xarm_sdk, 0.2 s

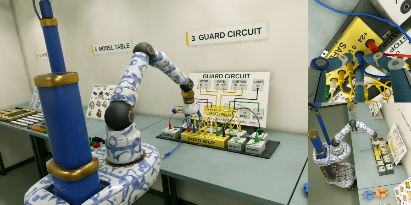R 612 27 828, 17 3 -99, 96 20 17, 27, tips 0 -22 146, 17 10 146, -19 11 146. Base. Camera -554 -710 1322, 74 63 -24, 63 -77 -12
arm.set_servo_cartesian([612.3, 27.2, 827.7, 170.2, 0.1, 101.7])
arm.set_gripper_position(162)
arm.move_thumb(0.0, -22.5, 146.5)
arm.move_index(16.9, 10.2, 145.6)
arm.move_middle(-19.3, 11.2, 146.4)
base.move(0.0, 0.0, 0.0)

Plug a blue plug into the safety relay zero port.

arm.set_servo_cartesian([609.4, 27.8, 851.3, 172.1, 0.1, 100.9])
arm.set_gripper_position(219)
arm.move_thumb(0.0, -22.7, 146.9)
arm.move_index(25.5, 14.7, 147.6)
arm.move_middle(-23.6, 13.4, 146.7)
base.move(0.1, 0.1, 0.0)
